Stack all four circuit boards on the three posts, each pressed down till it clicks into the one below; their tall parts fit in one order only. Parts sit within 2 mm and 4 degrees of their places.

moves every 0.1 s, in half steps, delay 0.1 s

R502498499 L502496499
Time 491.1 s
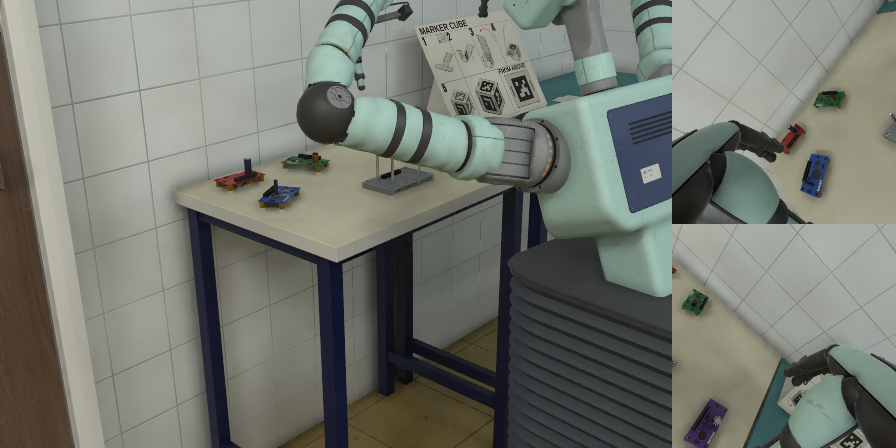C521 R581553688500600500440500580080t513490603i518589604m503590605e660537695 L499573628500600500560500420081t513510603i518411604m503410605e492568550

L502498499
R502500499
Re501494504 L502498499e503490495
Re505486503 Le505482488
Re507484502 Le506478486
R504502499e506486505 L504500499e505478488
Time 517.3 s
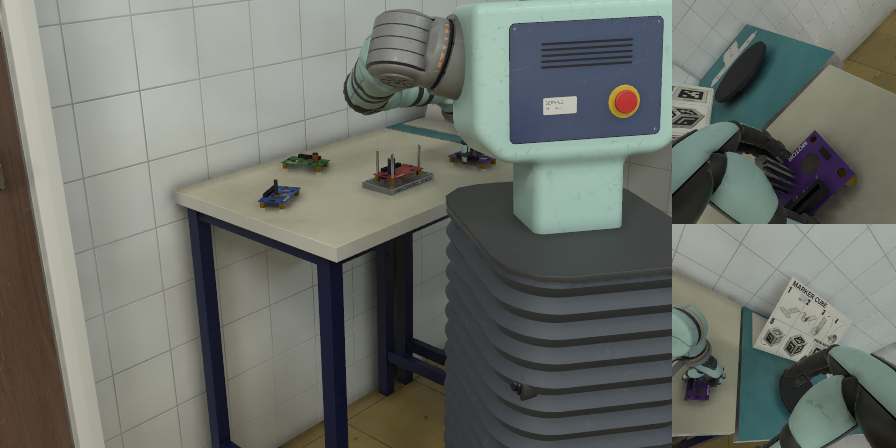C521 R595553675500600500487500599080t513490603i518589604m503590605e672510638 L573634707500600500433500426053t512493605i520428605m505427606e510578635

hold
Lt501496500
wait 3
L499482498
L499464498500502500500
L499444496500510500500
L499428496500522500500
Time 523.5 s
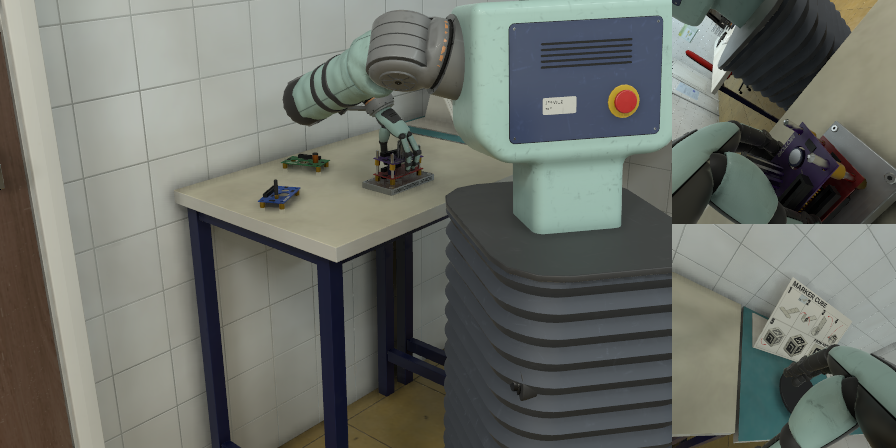C521 R595553675500600500487500599080t513490603i518589604m503590605e672510638 L527626673505600505429500571056t513494605i520426606m505426605e482579623

Li500498500
hold
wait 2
L499488498499500502500
L499478498
L501468498497502503500
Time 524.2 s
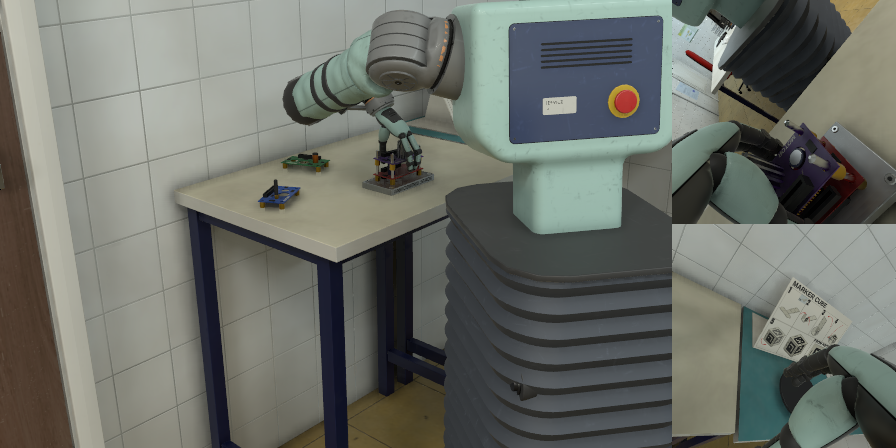C521 R595553675500600500487500599080t513490603i518589604m503590605e672510638 L526625673504600505429499571066t513500605i520421606m505422606e482579624

L499464498495502504500
L485472498495500504500
L472486498497500503500
L473494500497500503500
L479498500
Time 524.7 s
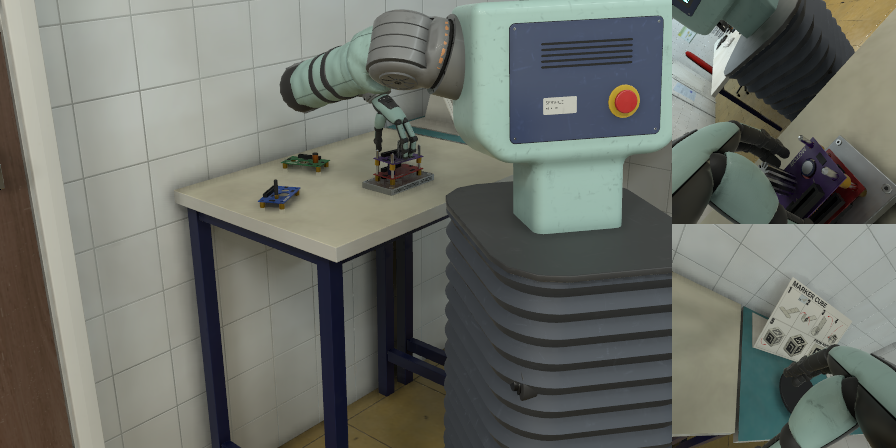C521 R595553675500600500487500599080t513490603i518589604m503590605e672510638 L523619673501600501430500571066t513500605i520421606m505422606e480574625

L489502499
L497506497
L501508496
L501508498
L499508498
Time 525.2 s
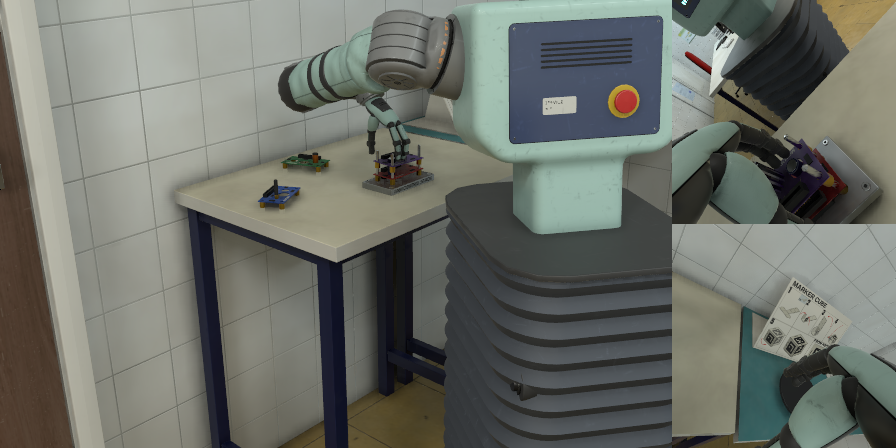C521 R595553675500600500487500599080t513490603i518589604m503590605e672510638 L520621673500600500430500571066t513500605i520421606m505422606e480574625

L499508498
L501508498
L501508498
L501508498
L501508498
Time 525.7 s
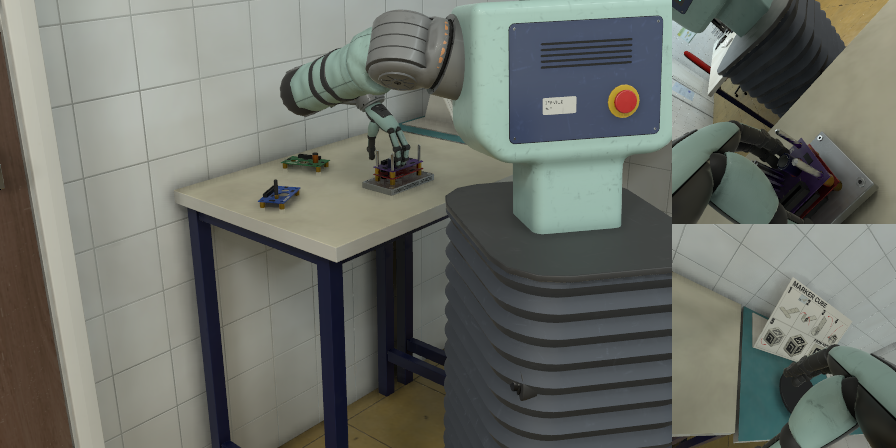C521 R595553675500600500487500599080t513490603i518589604m503590605e672510638 L520624673500600500430500571066t513500605i520421606m505422606e481575625

hold
Lm500499500
hold
hold
L499486498t500501500i500499500m500497501
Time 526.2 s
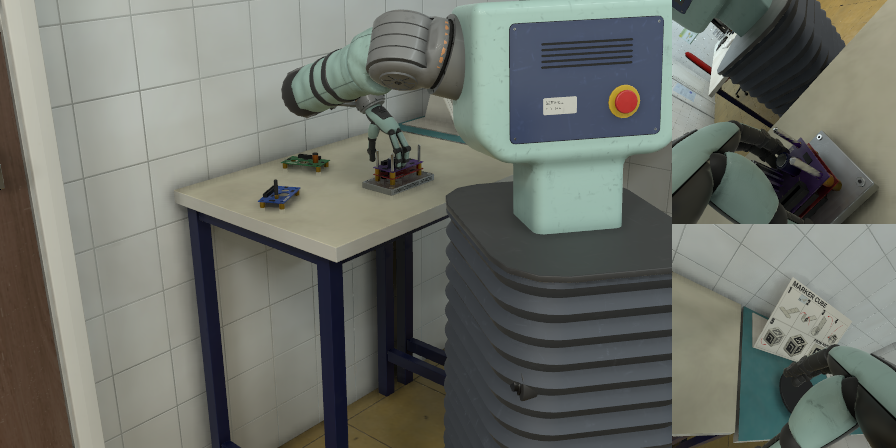C521 R595553675500600500487500599080t513490603i518589604m503590605e672510638 L520624673501600500430501571066t513500605i520421605m505422604e481576625

L499464498
L498434499501490502500
L494416502501476502500m500501500
L479426514500458500500m500501500
L463448531499442498500
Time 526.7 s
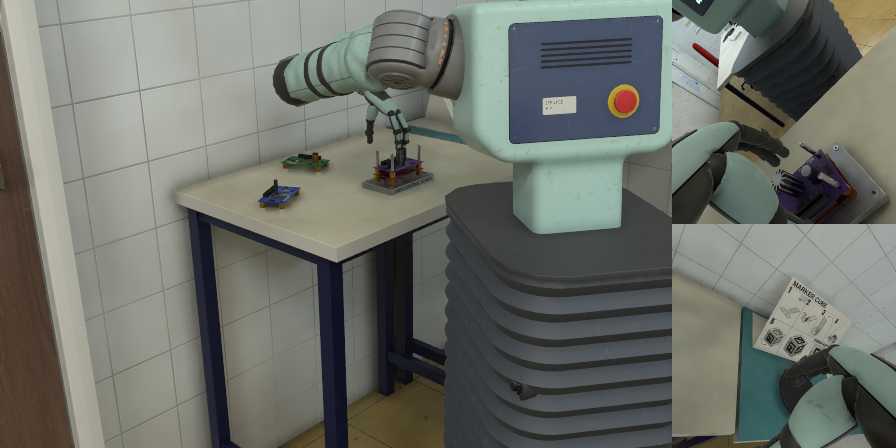C521 R595553675500600500487500599080t513490603i518589604m503590605e672510638 L519610674499600501421499561068t513501605i520420605m505420605e475567623

L450472544499434498500
L441492548500434500500
L439500549501436502500
L439500549501436502500
L439500549502434499500
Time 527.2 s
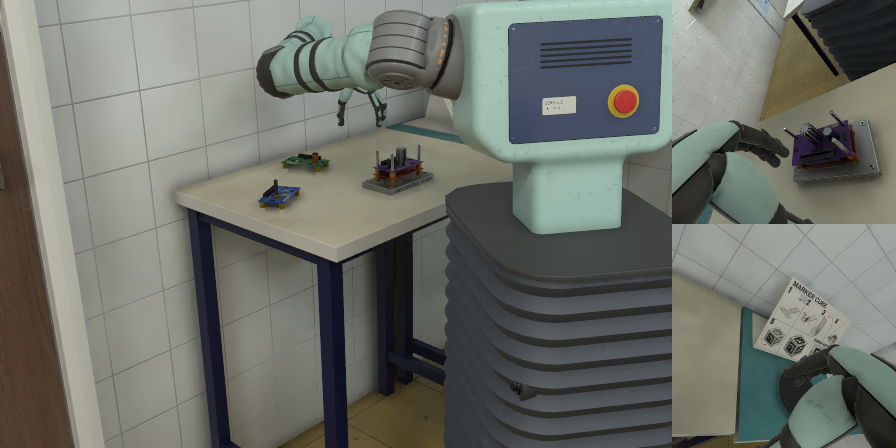C521 R595553675500600500487500599080t513490603i518589604m503590605e672510638 L506606686500600499401500510068t513501605i520420605m505420605e471565620

L442500550502434499500
L440502551502434501500
L440502551502434501500
L441504548502434501500
L444510545501436504500
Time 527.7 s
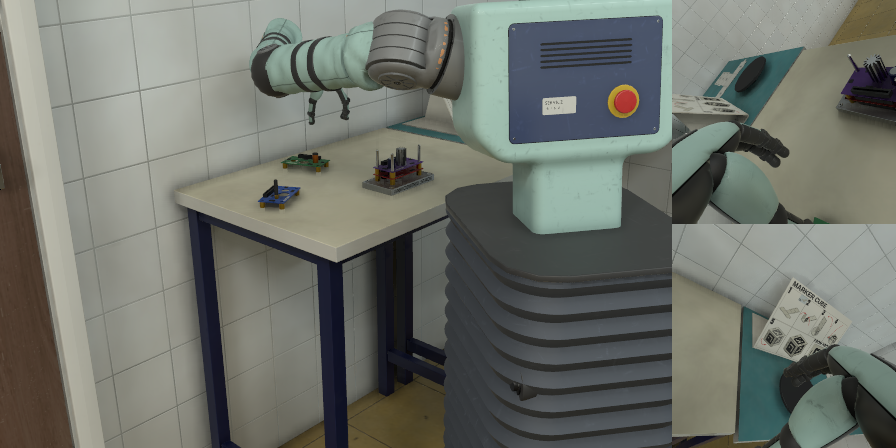C521 R595553675500600500487500599080t513490603i518589604m503590605e672510638 L489606701501600499414500449068t513501605i520420605m505420605e469565619

L454528536501438504500
L470546525502444501500
L485548513502460501500
L496540501502476501500
L503522497502488501500
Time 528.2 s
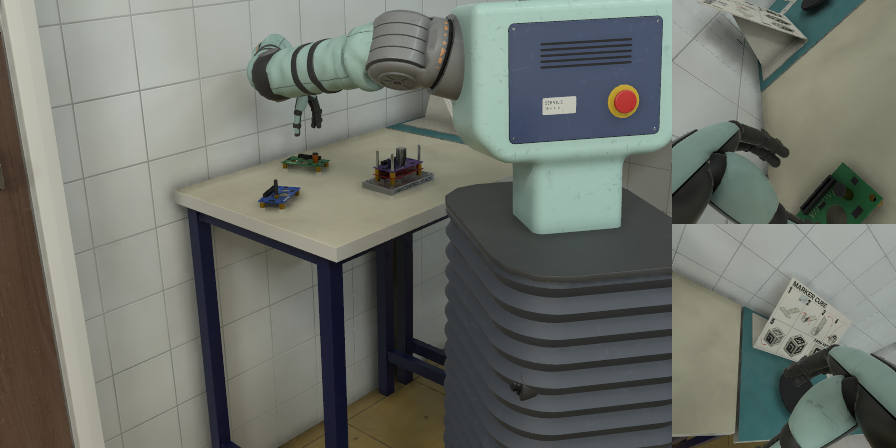C521 R595553675500600500487500599080t513490603i518589604m503590605e672510638 L478615710501600499452500412068t513501605i520420605m505420605e469567618

hold
hold
hold
hold
L501514498
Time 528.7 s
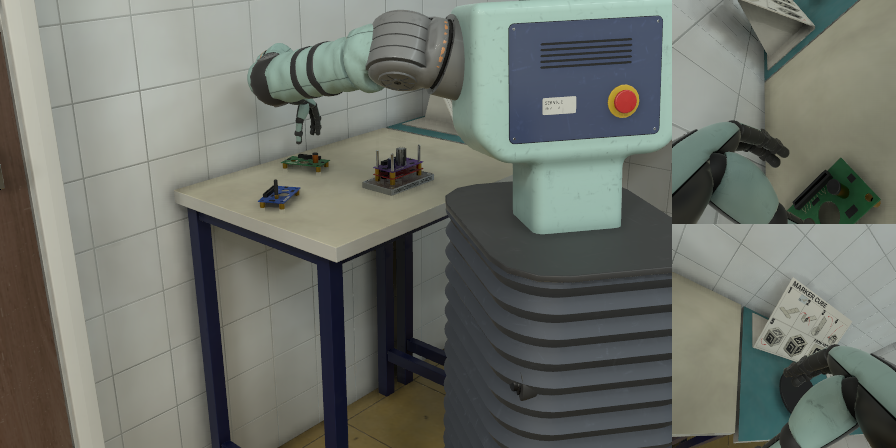C521 R595553675500600500487500599080t513490603i518589604m503590605e672510638 L478619710500600500457500410068t513501605i520420605m505420605e468568617

L501532498
L501548498
L501556498
L503546497
L503530497
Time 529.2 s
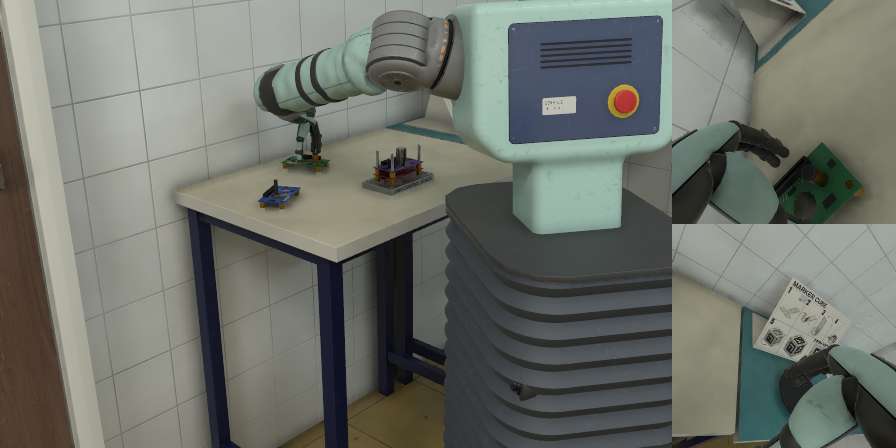C521 R595553675500600500487500599080t513490603i518589604m503590605e672510638 L478631710500600500457500410068t513501605i520420605m505420605e472574618

L501512498
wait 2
Lt500498500i500502500m500502500
Lt500492500i500508500m500508500
Lt500488500i500511500m500512500
Lt500499500i500499500m500501500
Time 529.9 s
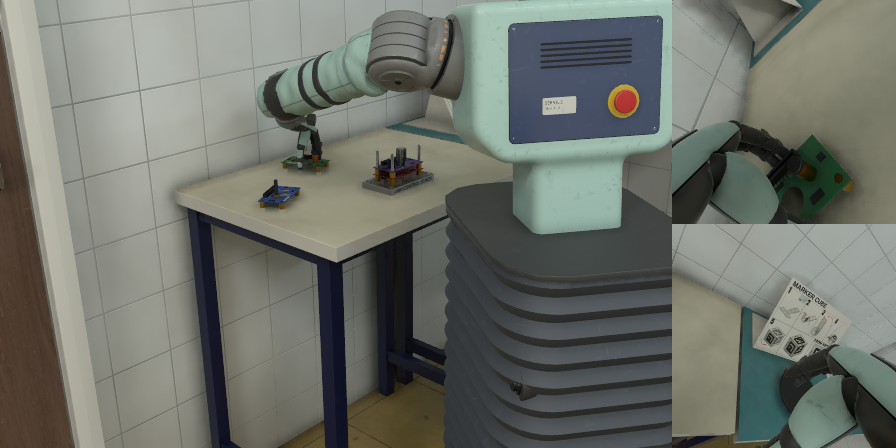C521 R595553675500600500487500599080t513490603i518589604m503590605e672510638 L478634710500600500457500410059t513497605i520425606m505425605e474576619

Lt500496500i500501500m500501500
hold
hold
Lt500497500i500502500m500502500
Lt500497500m500503500
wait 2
Lt500496500
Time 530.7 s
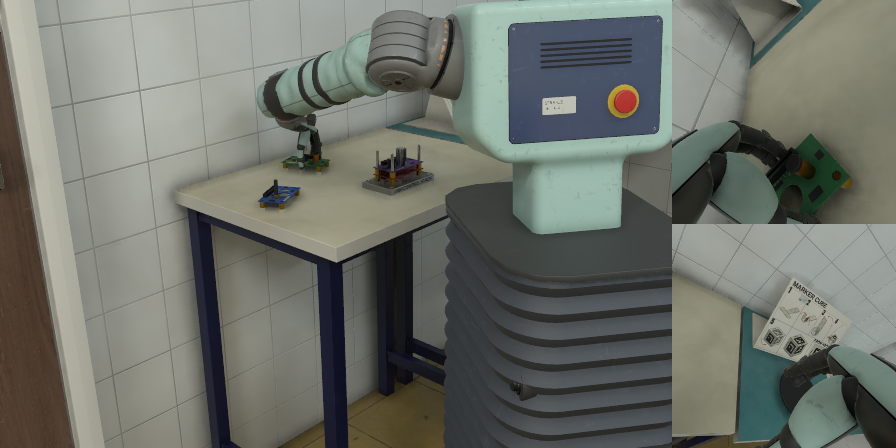C521 R595553675500600500487500599080t513490603i518589604m503590605e672510638 L478634710500600500457500410053t513493605i520427606m505428606e474576619

hold
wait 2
Le504492505
L503494497
hold
hold
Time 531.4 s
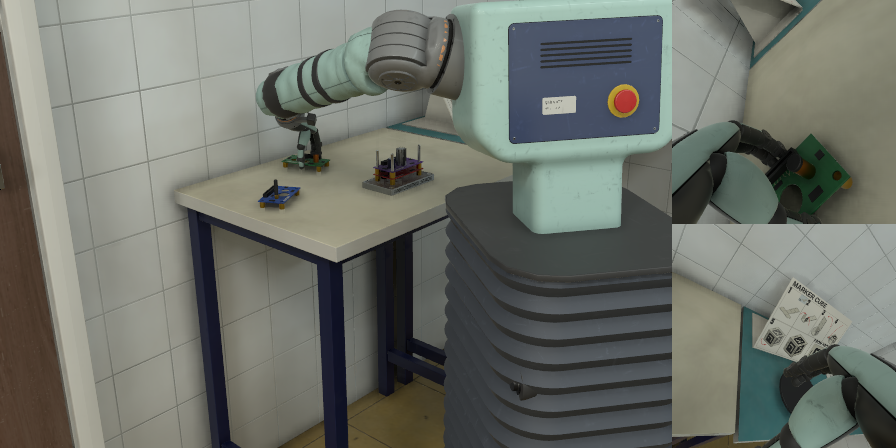C521 R595553675500600500487500599080t513490603i518589604m503590605e672510638 L478634710500600500457500410053t513493605i520427606m505428606e473575619

L501496496
hold
L501492496
L501480498
L501464498498498501500
L503440497498490501500
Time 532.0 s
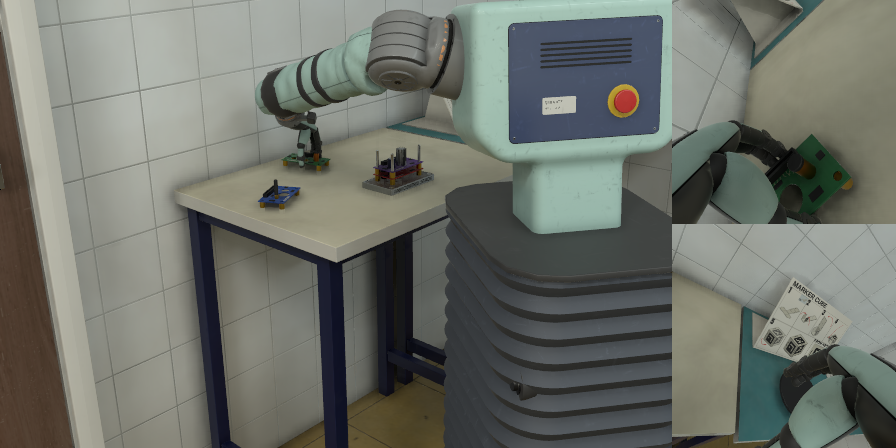C521 R595553675500600500487500599080t513490603i518589604m503590605e672510638 L478632710500600500457500410053t513493605i520427606m505428606e472574618

L505420496500482500500
L510406491502468499500
L522404481500454500500
L550428465500450500500
L575458449499450498500
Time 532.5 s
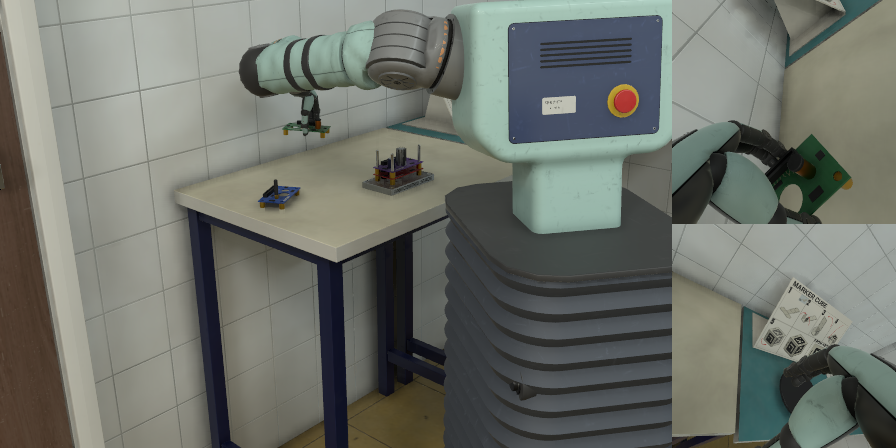C521 R595553675500600500487500599080t513490603i518589604m503590605e672510638 L482609707499600500485500401052t513493605i520427606m505428606e461559612

L585480440498448499500
L589492439498448499500
L590498439499448498500
L592498438500448500500
L592498438498448501500
